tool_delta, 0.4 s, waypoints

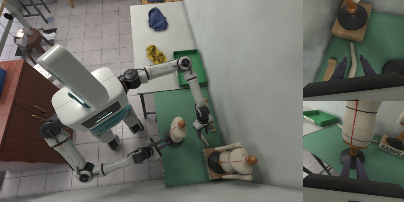R 83 1075 163, 68 59 43, 53 0 -85, 20. L 343 1100 211, 21 91 -37, -87 -1 -50, 51. Base. Camera 1950, -2 92 40, 100 2 0

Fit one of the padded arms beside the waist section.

R500499500 L500499535500500500500 B500500500
